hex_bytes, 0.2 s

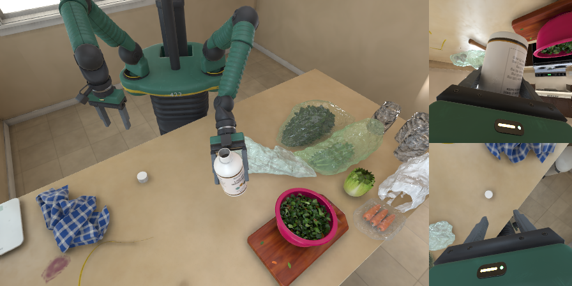R -354 599 620, -1 100 0, -98 -1 17, 68. L 56 635 407, 9 43 -90, 97 -22 -1, 84. Base. Camera 875, 0 75 66, 100 0 0

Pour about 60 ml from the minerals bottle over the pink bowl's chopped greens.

80080080080080080061B7C15997CD93F79E78F54E800800800
